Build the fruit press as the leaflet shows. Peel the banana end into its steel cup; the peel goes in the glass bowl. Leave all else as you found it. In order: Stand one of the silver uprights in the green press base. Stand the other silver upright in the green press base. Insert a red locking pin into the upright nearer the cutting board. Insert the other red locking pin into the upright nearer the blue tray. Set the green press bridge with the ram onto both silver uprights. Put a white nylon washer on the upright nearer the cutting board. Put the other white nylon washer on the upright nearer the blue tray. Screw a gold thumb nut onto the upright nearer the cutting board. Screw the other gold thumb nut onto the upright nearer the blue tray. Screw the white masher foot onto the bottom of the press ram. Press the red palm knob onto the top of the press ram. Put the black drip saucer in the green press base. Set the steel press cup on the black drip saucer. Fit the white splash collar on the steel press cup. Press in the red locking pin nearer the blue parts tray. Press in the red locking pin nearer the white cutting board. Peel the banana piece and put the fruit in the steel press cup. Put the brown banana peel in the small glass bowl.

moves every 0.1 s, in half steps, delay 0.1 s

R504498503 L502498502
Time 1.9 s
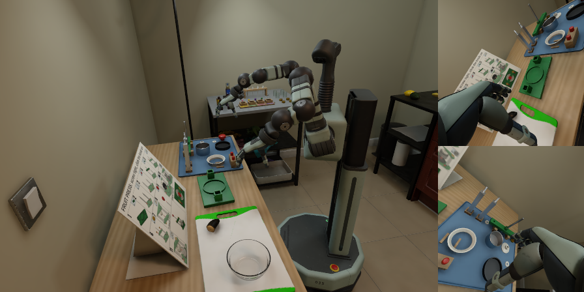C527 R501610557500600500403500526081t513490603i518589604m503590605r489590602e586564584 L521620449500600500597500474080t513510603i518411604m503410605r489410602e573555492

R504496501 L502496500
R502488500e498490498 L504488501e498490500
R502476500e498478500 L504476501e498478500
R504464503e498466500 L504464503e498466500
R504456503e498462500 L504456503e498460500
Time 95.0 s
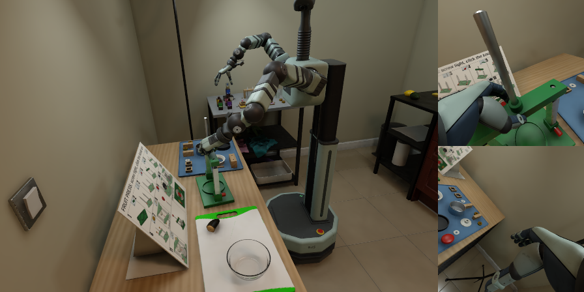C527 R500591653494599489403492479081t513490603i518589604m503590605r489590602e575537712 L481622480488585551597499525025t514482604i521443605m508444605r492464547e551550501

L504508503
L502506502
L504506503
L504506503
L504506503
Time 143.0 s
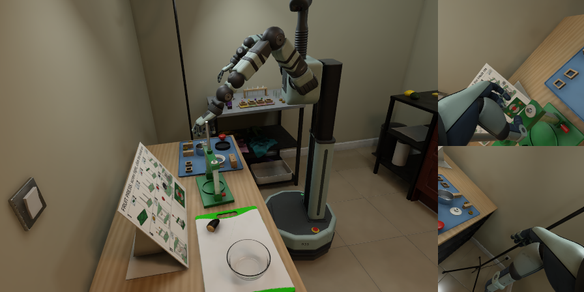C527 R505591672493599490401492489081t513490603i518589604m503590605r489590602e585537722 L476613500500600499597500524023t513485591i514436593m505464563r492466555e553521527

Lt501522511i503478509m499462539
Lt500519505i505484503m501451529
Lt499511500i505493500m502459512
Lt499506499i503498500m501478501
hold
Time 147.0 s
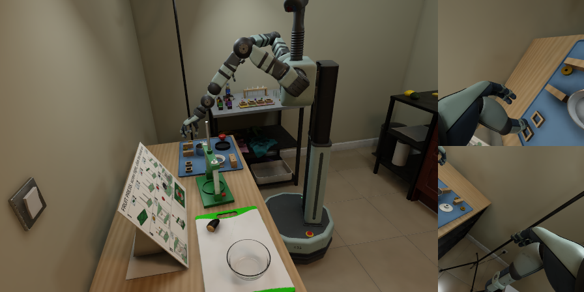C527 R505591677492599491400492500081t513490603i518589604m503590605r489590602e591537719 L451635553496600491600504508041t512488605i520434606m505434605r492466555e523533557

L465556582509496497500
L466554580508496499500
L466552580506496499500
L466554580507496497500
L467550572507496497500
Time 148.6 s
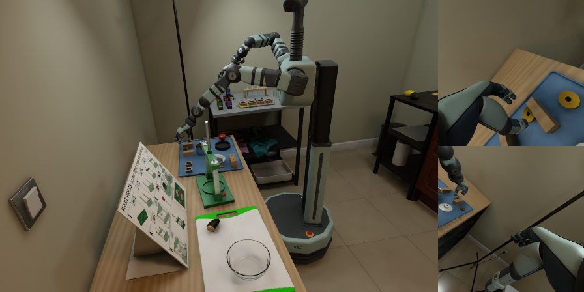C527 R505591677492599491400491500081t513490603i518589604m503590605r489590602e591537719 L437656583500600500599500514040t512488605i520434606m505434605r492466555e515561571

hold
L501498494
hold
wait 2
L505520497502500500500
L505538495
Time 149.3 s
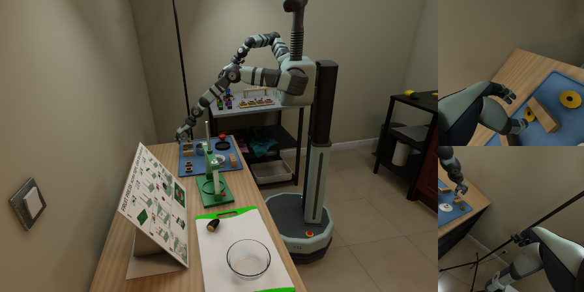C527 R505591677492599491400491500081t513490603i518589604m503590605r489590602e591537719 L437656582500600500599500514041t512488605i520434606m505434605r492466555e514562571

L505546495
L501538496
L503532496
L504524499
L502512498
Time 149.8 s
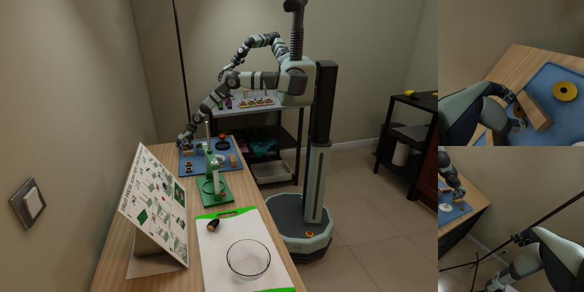C527 R505591677492599491400492500081t513490603i518589604m503590605r489590602e591537719 L437667582500600500599500514040t512488605i520434606m505434605r492466555e513570571

hold
hold
hold
Lt500497500i500504500m500503500
Lt500495500i500506500m500505500
hold
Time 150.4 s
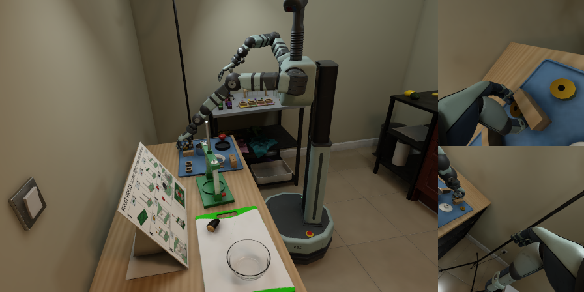C527 R505591677492599491400491500081t513490603i518589604m503590605r489590602e591537719 L437668582500600500599500514037t512486605i520436606m505436605r492466555e513571571

Lt500495500i500506500m500505500
Lt500495500i500506500m500505500
Li500506500m500505500
Lt500500499i500501500m500505500
Lm500505500
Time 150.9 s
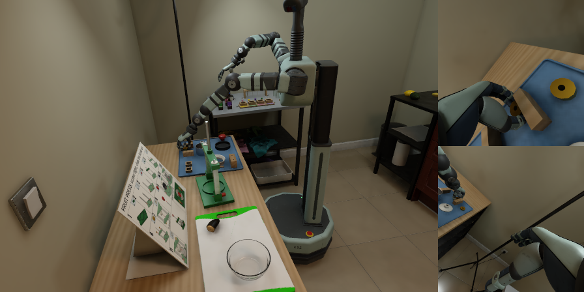C527 R505591677492599491400492500081t513490603i518589604m503590605r489590602e591537719 L437668582500600500599500514025t512482605i521443606m505444605r492466555e513571571

Lm500505500
Lt501496500i499504499m500500499
Lt501489498i499507498m500502498r500500499
Lt501487498i499507498r500500497
Lm500504499
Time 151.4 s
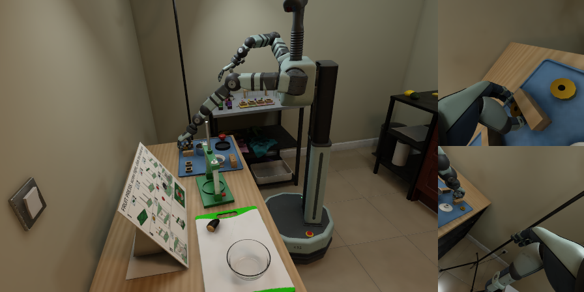C527 R505591677492599491400492500081t513490603i518589604m503590605r489590602e591537719 L437668582500600500599500514023t512481604i520445605m505446605r492466554e513571571

hold
Lr500500498
Lr500500498
Li499507498m500504498r500500498
L503492496t501488497r500500498
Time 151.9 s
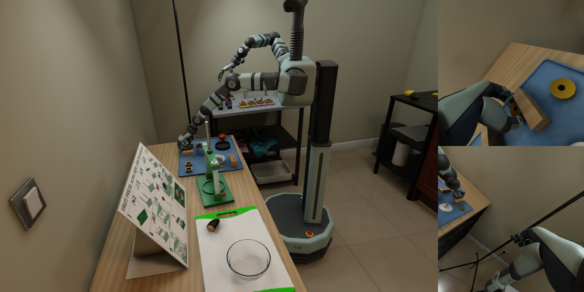C527 R505591677492599491400491500081t513490603i518589604m503590605r489590602e591537719 L437668582500600500599500514023t512481604i520445605m505446605r492466551e513571571

L503484494r500500498
L503468492r500499498
L503452490t502487497m500505498
L503434490i499508498r500499499
L505420493r500499499
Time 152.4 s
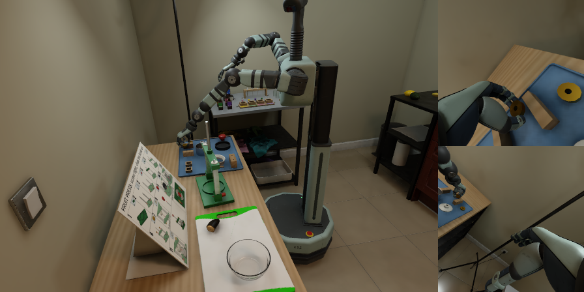C527 R505591677492599491400492500081t513490603i518589604m503590605r489590602e591537719 L437659580500600500599500514023t512481604i520445605m505446605r492465548e514562570

L503406494
L503404494t502486497r500499499
L503410496
L505420497
L505444497
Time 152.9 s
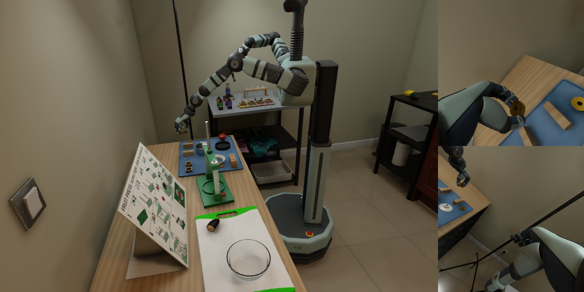C527 R505591677492599491400491500081t513490603i518589604m503590605r489590602e591537719 L437634580500600500599500514022t512481604i520445605m505446605r492464547e519545568

L502474498
L500494498
hold
hold
B501501504
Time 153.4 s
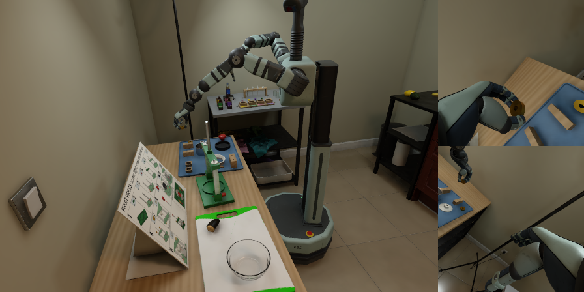C527 R505591677492599491400492500081t513490603i518589604m503590605r489590602e591537719 L437633580500600500599500514022t512481604i520445605m505446605r492464547e520543568

B505505515
B510512531
B515518547
B518523560
B520526568
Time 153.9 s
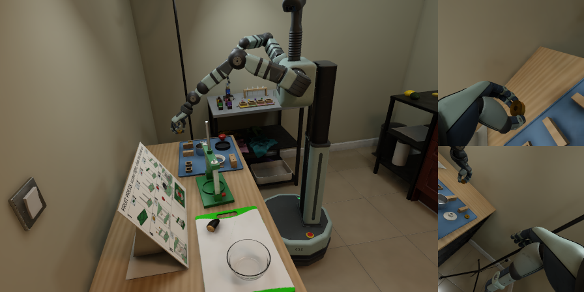C527 R490591658493599490401491487081t513490603i518589604m503590605r489590602e569536709 L435633553500600500596500526022t512481604i520445605m505446605r492464547e518543551

B522528573
B521527572
B519525566
B517522557
B514517545
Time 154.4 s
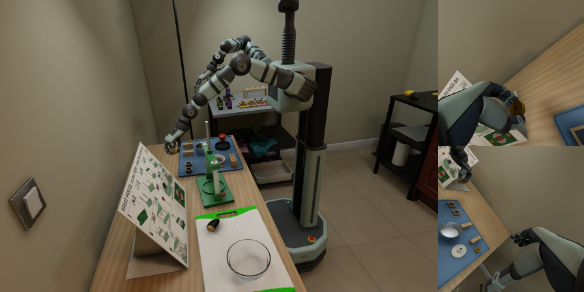C527 R468591614496599489407492463081t513490603i518589604m503590605r489590602e533537684 L440633499500600501587500549022t512481604i520445605m505446605r492464547e521542517

B509511530
hold
hold
hold
hold
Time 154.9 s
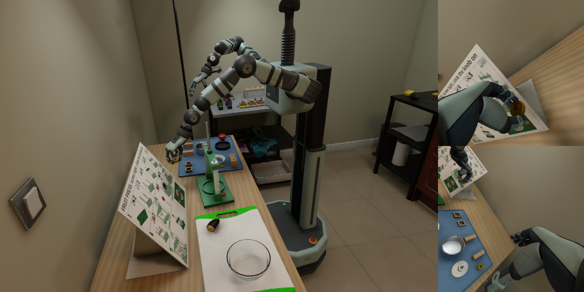C527 R465591604496599488409491459081t513490603i518589604m503590605r489590602e526537678 L443632488500600500584500553022t512481604i520445605m505446605r492464547e523542511

hold
hold
hold
hold
hold
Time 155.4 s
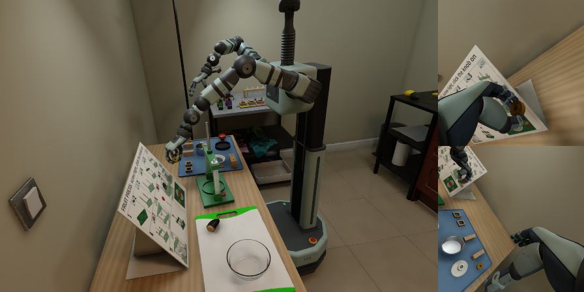C527 R465591604496599488409492459081t513490603i518589604m503590605r489590602e526537677 L443633487500600501584500554022t512481604i520445605m505446605r492464547e523543511

hold
hold
L511468492
L521436485
L529406480
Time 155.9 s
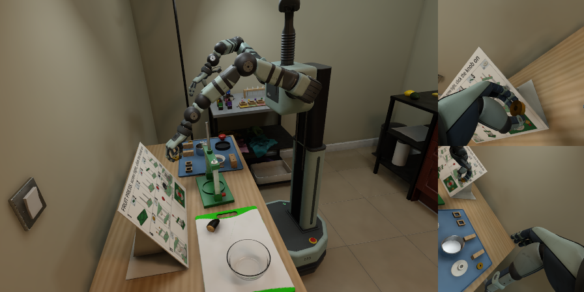C527 R465591604496599488409492459081t513490603i518589604m503590605r489590602e526537677 L445624486500600500584500554022t512481604i520445605m505446605r492464547e526538510

L540402478500502500500
L556412464
L572438450500504500500
L586468440
L593488435502504500500
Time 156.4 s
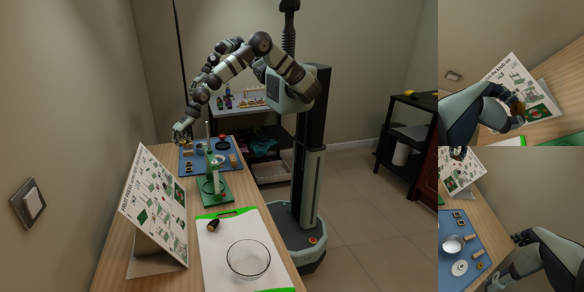C527 R465591604496599488409491459081t513490603i518589604m503590605r489590602e526537677 L459608477499600500586500552022t512481604i520445605m505446605r492464547e540521505

L597498434502504500500
L597500434500504500500
L594500438500504500500
L585506444
L559524460
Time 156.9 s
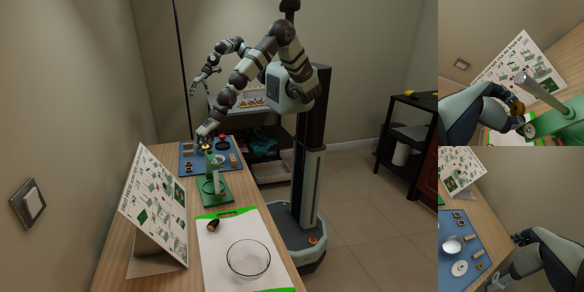C527 R465591604496599488409491459081t513490603i518589604m503590605r489590602e526537677 L483609461499600501587500549022t512481604i520445605m505446605r492464547e557514493

L529540480
L509534493500502498500
hold
L502498502500500500500
L504496503
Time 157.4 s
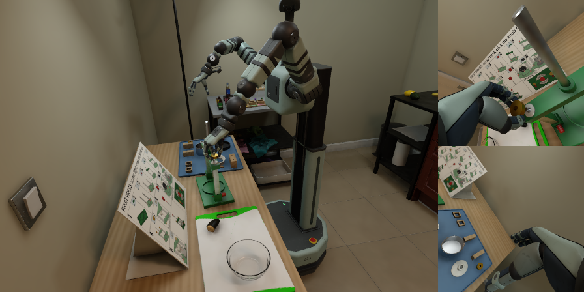C527 R465591604496599488409492459081t513490603i518589604m503590605r489590602e526537677 L487615459500600501588499548022t512481604i520445605m505446605r492464547e557516489

hold
hold
hold
hold
Lt503486497i498509498
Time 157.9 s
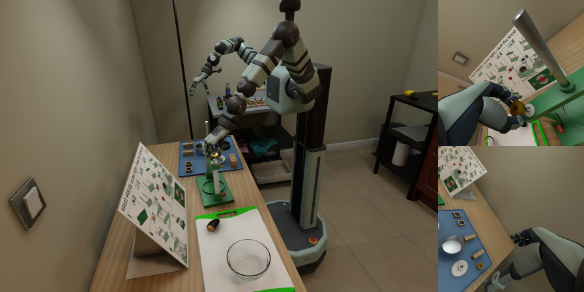C527 R465591604496599488409492459081t513490603i518589604m503590605r489590602e526537677 L487615459500600501588500548022t512481604i520445605m505446605r492464547e556516489

L504498503
L502498502
L502498502
hold
hold
hold
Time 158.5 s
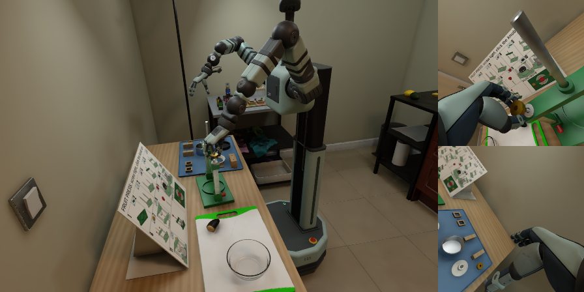C527 R465591604496599488409492459081t513490603i518589604m503590605r489590602e526537677 L487615459500600501588500548022t513481604i520444606m505446605r492464547e556516490

L501504504
L499510508
hold
L500502502
Lt500486497i499510497m499504499
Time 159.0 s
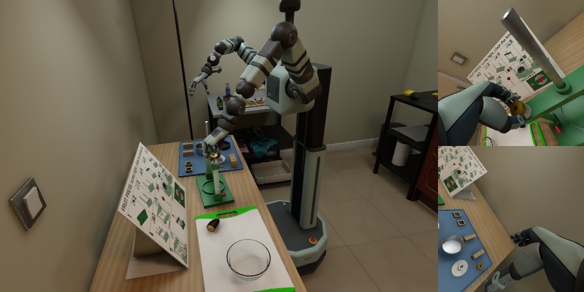C527 R465591604496599488409492459081t513490603i518589604m503590605r489590602e526537677 L486616460500600501588500548022t513481604i520444606m505446605r492464547e555516490

hold
hold
hold
hold
L502502500
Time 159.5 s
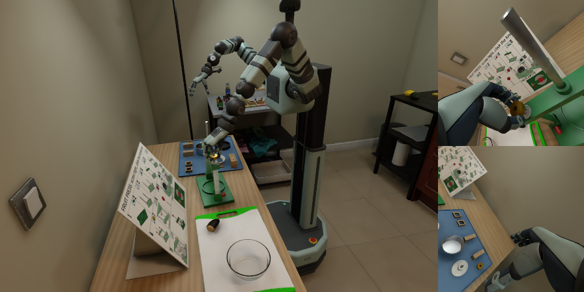C527 R465591604496599488409491459081t513490603i518589604m503590605r489590602e526537677 L486616460500600501588500548022t511481604i520445606m504446605r492464547e555516490

L502506500
L502508500
L502510500
L502510500
L502510500
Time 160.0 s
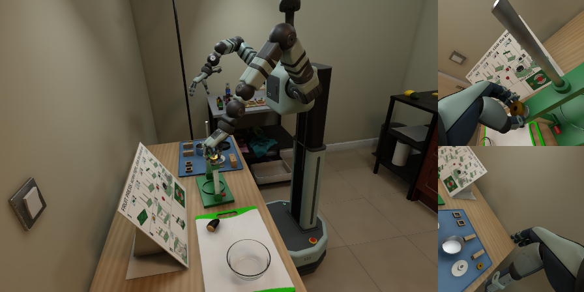C527 R465591604496599488409492459081t513490603i518589604m503590605r489590602e526537677 L486619460500600501588500548022t511481604i520445606m504446605r492464547e554518489

L504506501
L502498500
L504498501
Lt503486496
hold
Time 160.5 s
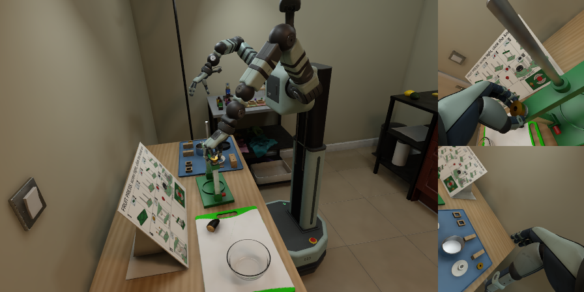C527 R465591604496599488409492459081t513490603i518589604m503590605r489590602e526537677 L486619460500600501588500548022t512481604i520445606m504446605r492464547e554518489

hold
hold
L502498500500508500500
L502498500500518500500
L502498500500536500500
L502498500500554500500
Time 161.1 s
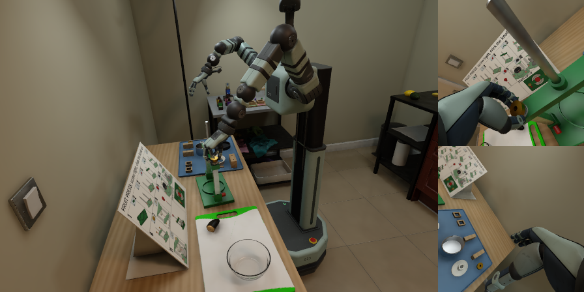C527 R465591604496599488409492459081t513490603i518589604m503590605r489590602e526537677 L486619460500600501593500537022t513481604i520445606m504447605r492464547e555518486

L502498502500578500500t501488497i499508497m501503499
L502498502500600500500t501490499i499507498m501502500
L502498502500612500500t501490498
L502498502498614502500m500502499
L501498504498614502500t500490498
